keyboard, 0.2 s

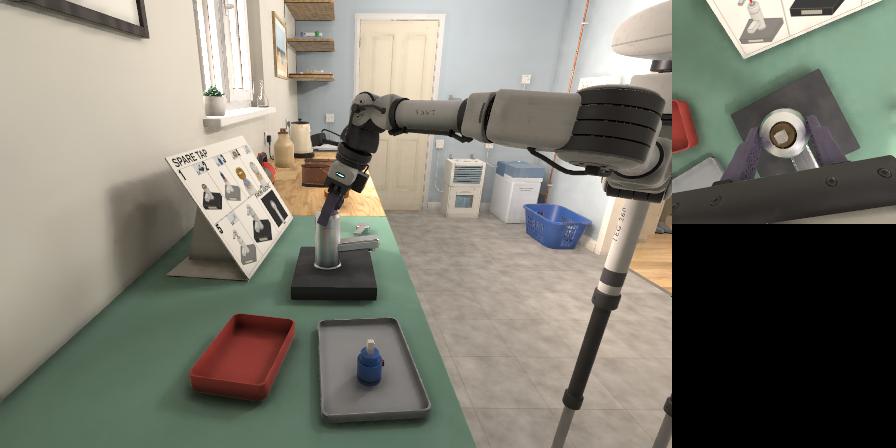R -15 238 716, -37 93 9, 26 1 97, 53. Camera 383, 0 34 94, 100 -1 0

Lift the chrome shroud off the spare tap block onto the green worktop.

> r22 x10
